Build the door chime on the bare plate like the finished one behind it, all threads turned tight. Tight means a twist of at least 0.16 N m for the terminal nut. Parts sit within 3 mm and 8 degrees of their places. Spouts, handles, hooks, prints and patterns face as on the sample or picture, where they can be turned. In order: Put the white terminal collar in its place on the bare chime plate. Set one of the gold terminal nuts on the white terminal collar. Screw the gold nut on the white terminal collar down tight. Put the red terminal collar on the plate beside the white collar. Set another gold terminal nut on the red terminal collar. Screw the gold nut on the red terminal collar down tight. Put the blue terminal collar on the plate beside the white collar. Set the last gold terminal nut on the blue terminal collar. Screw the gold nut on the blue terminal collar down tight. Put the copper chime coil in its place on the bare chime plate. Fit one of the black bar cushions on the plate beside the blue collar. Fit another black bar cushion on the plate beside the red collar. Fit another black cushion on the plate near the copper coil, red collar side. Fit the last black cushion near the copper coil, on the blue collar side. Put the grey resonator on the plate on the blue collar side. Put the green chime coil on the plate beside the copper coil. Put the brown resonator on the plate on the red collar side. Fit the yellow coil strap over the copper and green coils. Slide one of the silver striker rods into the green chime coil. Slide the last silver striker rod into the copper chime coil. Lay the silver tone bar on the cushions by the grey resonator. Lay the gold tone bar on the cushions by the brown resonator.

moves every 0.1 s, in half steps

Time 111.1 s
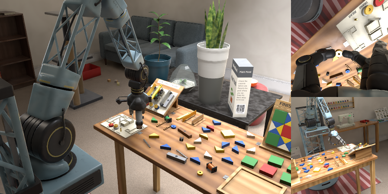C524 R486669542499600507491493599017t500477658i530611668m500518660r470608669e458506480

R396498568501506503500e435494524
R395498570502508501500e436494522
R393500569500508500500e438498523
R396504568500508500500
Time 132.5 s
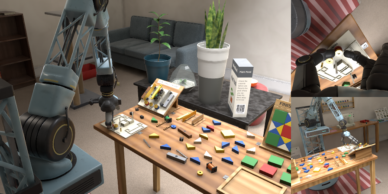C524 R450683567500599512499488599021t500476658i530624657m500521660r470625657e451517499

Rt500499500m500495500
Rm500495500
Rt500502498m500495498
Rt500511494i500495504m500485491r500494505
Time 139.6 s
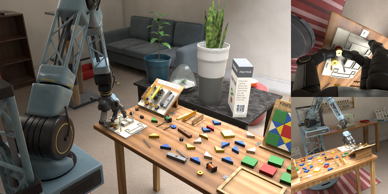C524 R451682566505599510544488589015t500478658i530595676m500516660r470594676e444516501

R500502500500500500500
hold
hold
hold
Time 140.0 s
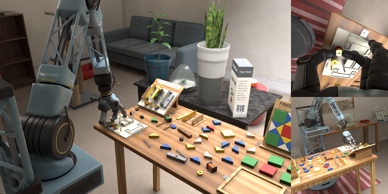C524 R451682566505599510544489589014t500478658i530595676m500516660r470595676e444516500

hold
Rt500518490m500473483
R500500500t500508496m500487494
Rt500499500m500499500
Rm500501500
Rt500499500
Rt500499500m500502500
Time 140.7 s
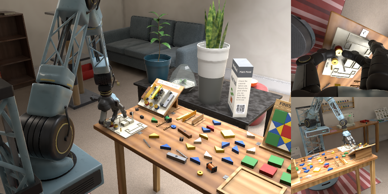C524 R451682566505599510545488589016t500477659i530595676m500517661r470595676e444516500

Rt500498500i500502499m500503500r500502499
Rt500494500i500507497m500507500r500507497
Rt500494499i500518490r500518490
R500502500500496500500t500497500i500519488r500520488
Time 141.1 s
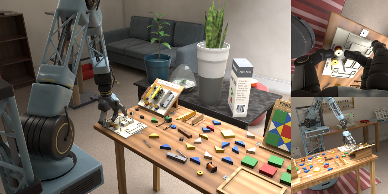C524 R451682567505599510545489589028t500472658i530607670m500523660r470606670e443516500

R500502500500482500500t500501500i500516489r500519487
R500504500500466500500t500502500i500513491r500513491
R501504498500456500500r500508494
R500502500502454501500i500506495r500504497
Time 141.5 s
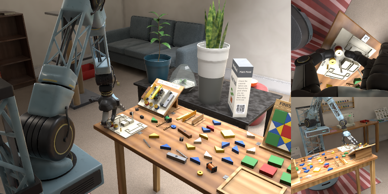C524 R450682566503599511522489597027t500474658i530622659m500524660r470623658e448516499

R500502500502456501500r500501499
R500502500502460501500r500502498
R499504502500476500500
R499502502500490500500t500502500m500498500
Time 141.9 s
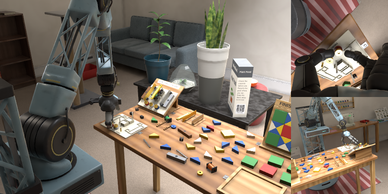C524 R450682567500599512500488599027t500474658i530624657m500524660r470622659e455517498

Rt500505500m500494500
hold
Rt500499500m500494500
Rm500494500
Rm500494500
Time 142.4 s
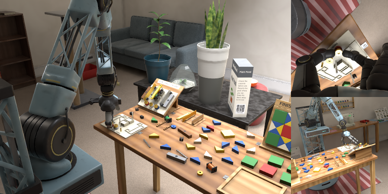C524 R450682567500599512500488599019t500475658i530624657m500517661r470622660e455517498

Rt500504498i500499501m500495497r500502498
Rt500510495i500494505m500488492r500499501
Rt500507497i500493506m500492494r500498502
Rt500506498i500492506m500495498r500498502
Rm500494498
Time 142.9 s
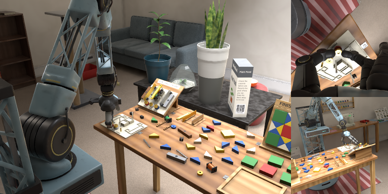C524 R450682567500599512500488599016t500476658i530618663m500515659r470620661e455517498

Ri500496503
Rm500493497
hold
Rt500503499m500496499
R500502500t500500499i500501499m500499500
Rt500499500m500501500
hold
Rt500499500m500502500
Rt500498500m500502500
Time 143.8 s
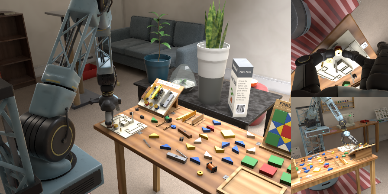C524 R450682567500599512500488599018t500476658i530615664m500517660r470618663e455517498

Rt500494500m500505500
hold
Rt500498500i500503498m500505500r500503498
Rt500501500i500506495r500505496
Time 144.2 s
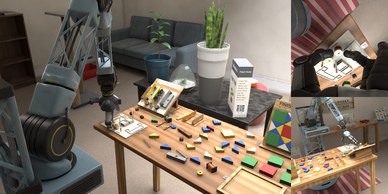C524 R450682567500599512500488599028t500471658i530617663m500522660r470619662e455517498

Rt500503500i500507494r500505495
Ri500506495r500504496
Rt500505500i500505496m500496500r500503497
Rt500505500i500503498
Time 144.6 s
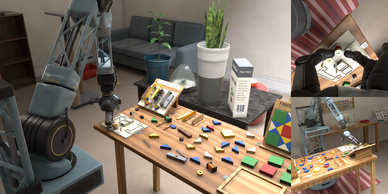C524 R450682567500599512500488599023t500475658i530624657m500522660r470624658e455517498

Rm500495500
Rt500499500m500495500
Rm500495500
Rm500495500
Rt500501500m500499500
R501502498t500504499i500497502m500496498r500498502
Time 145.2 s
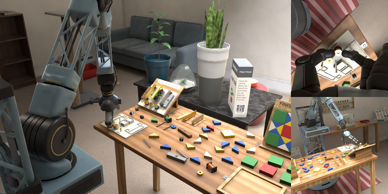C524 R450682567500599512500488599017t500475658i530625657m500516660r470624657e455517498

Rt500505499i500496503m500495498r500496504
Ri500495504r500495504
Ri500496503m500495498
Ri500497503
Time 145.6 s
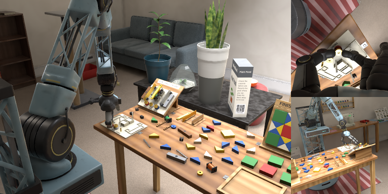C524 R450682567500599512500488599015t500477658i530619661m500516660r470619662e455517497

Rr500499501
Rm500496498
Rt500501500i500500499m500499500
R500502500t500499500m500501500r500500499
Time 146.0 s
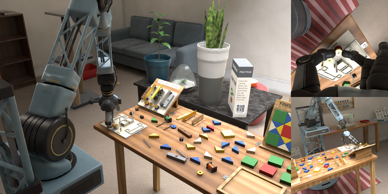C524 R450682567500599512500488599016t500477658i530618663m500516660r470618662e455517497

Ri500501499r500500499
Rt500498500m500501500r500501499
Rt500498500m500502500
Rt500496500m500504500
Rt500496500i500502499m500507500r500502499
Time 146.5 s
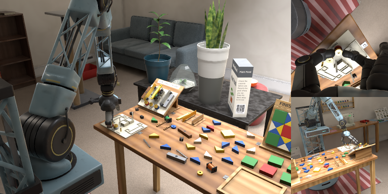C524 R450682567500599512500488599019t500475658i530619661m500518660r470619661e455517497

Rt500498500i500504497r500503497
Rt500501500i500504497r500504497
R500504500i500502498r500503497
Ri500502498r500502498
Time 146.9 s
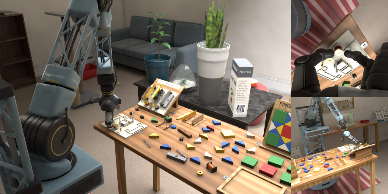C524 R450682567500599512500488599027t500473658i530623659m500524660r470624658e455517497

Rt500503500m500498500r500501499
Rt500505500m500495500
Rt500505500m500495500
Rt500499500m500495500
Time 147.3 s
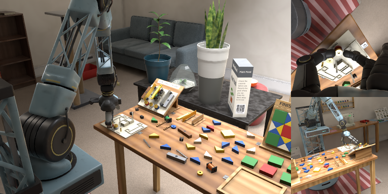C524 R450682566500599512500488599019t500477658i530624657m500520660r470625657e455517498

Rm500495500
Rm500495500
Rm500495500
Rt500504498i500499500m500495497r500499501
Ri500497503r500497503
Rt500505498i500496504m500495497r500495504
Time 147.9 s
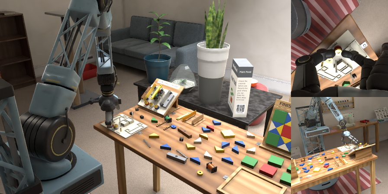C524 R450682567500599512500488599016t500476657i530623658m500515660r470623658e455517498

Rt500504499i500495504r500495504
Ri500498501
Ri500499500r500498502
Ri500499501
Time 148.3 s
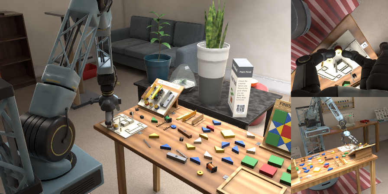C524 R450682567500599512500488599015t500477658i530619661m500516660r470619662e455517497

Rt500502499i500499501m500497499r500499501
R500502500t500499500m500499500r500501499
Rm500501500r500501499
Rt500499500
R500502500t500498500m500502500
Rm500502500
Rt500495500i500501499m500505500
Rt500497500i500504497m500506500r500503498
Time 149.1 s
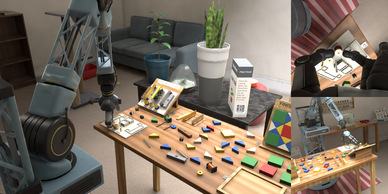C524 R450682567500599512500488599023t500473658i530619662m500520660r470619661e455517497

Rt500499500i500505496r500504497
R500504500t500501500m500503500r500504497
Ri500502498r500502498
Ri500502498
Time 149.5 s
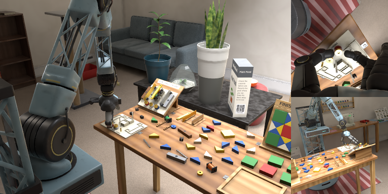C524 R450682567500599512500488599027t500473658i530623658m500523660r470623659e455517498

Rt500505500m500496500r500502498
Rt500505500m500495500
Rt500505500m500495500
Rt500499500m500495500
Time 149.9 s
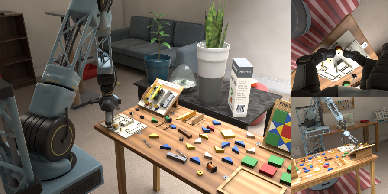C524 R450682566500599512500488599018t500477658i530624657m500519660r470622660e455517498

Rm500495500
Rm500495500
Rt500501500m500499500
Rt500504499i500498502m500496498r500501499
Rt500505498i500496504m500495497
Ri500495505r500499500
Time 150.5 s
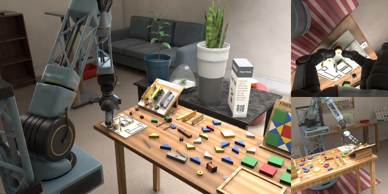C524 R450682567500599512500488599016t500477658i530623659m500516660r470621661e455517497

Rt500504499
Ri500499501r500501499
hold
Rt500503499m500496499r500503497
Rt500501500m500499500r500501499
R502502501t500499500i500499501m500501500r500501500
Rr500502499
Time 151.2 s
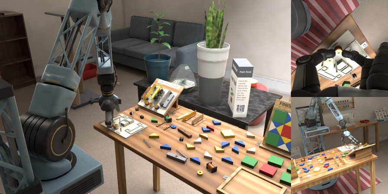C524 R451682567500599512500488599016t500477658i530620661m500516660r470616665e455517497

Rt500498500m500501500
Rt500498500m500502500r500500501
Rt500496500m500504500
Rt500495500m500504500r500501500
Rt500497500i500502498m500505500r500503497
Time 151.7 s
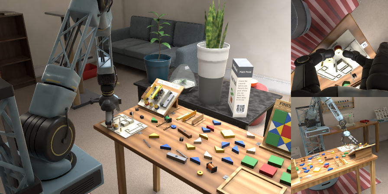C524 R451682567500599512500488599023t500473658i530620662m500520660r470616665e455517497

Rt500501500i500503497m500504500r500506495
R500504500i500504496r500507494
Rr500505496
Rt500503500i500506495m500498500r500504497
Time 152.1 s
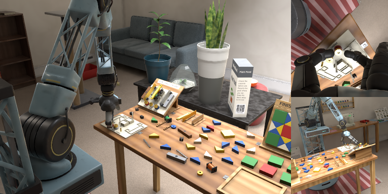C524 R451682567500599512500488599027t500473658i530619662m500523660r470623659e455517498

Rt500506500m500495500
Rt500505500
Rt500499500m500495500
Rm500495500
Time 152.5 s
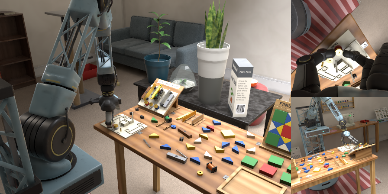C524 R451682567500599512500488599019t500477658i530624658m500519660r470623659e455517498

Rm500495500
Rm500495500
Rt500504498m500495497r500501499
Ri500499501m500496497r500499500
Rt500505499i500498502m500495498r500499501
Ri500497502m500495498
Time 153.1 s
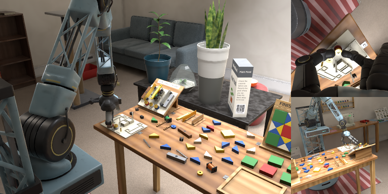C524 R451682567500599512500488599016t500476657i530623658m500515660r470619662e455517498

Rr500501499
Ri500499501
Ri500497502
Rt500502500i500498502m500497499
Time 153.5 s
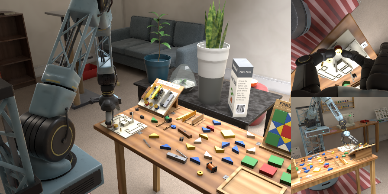C524 R451682567500599512500488599015t500477658i530620661m500515660r470620661e455517497

R500502500t500499500i500500499m500499500
Ri500502499m500501500
Rt500499500
Rt500499500m500502500
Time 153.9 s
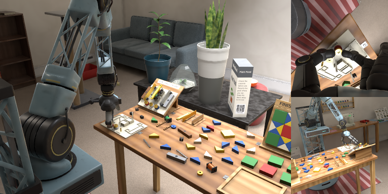C524 R451682567500599512500488599017t500476658i530621660m500516660r470620661e455517497

Rt500498500m500502500
Rt500495500m500505500
Rt500496500i500502498m500507500r500502498
R498504499t500498500i500503497r500503497
